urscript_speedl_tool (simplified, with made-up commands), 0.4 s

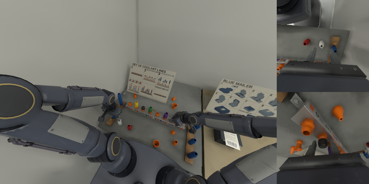R 261 670 314, -30 86 41, -81 0 -59, 45. L -162 590 287, 0 100 0, -91 0 40, 45. Base. Camera 742, 0 75 66, 100 0 0

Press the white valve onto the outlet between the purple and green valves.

right: speedl(in_tool([-0.018, 0.001, -0.036, 0.00, 0.02, 0.00]), a=5)
right: rq_move(152)
left: speedl(in_tool([-0.009, -0.002, 0.028, 0.00, 0.00, 0.00]), a=5)
left: rq_move(151)
set_base([0.000, 0.000, 0.000])
